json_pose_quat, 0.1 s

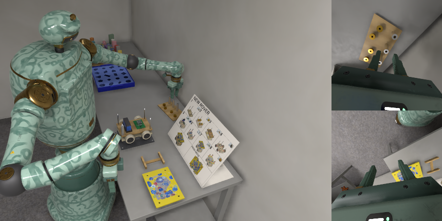R 377 -366 223, 1 0 -100, -26 97 0, 62. L 544 470 105, 1 0 -100, 59 81 0, 34. Base. Camera 605 -930 1008, -6 80 -59, 99 12 6
{"right": {"position": [0.377, -0.366, 0.223], "rotation": [0.005, -0.130, 0.992, 0.001], "gripper": 0.062}, "left": {"position": [0.544, 0.470, 0.105], "rotation": [0.003, 0.308, 0.951, 0.001], "gripper": 0.034}, "base": [0.000, 0.000, 0.000]}

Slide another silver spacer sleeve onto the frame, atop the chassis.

{"left": {"position": [0.543, 0.469, 0.100]}}
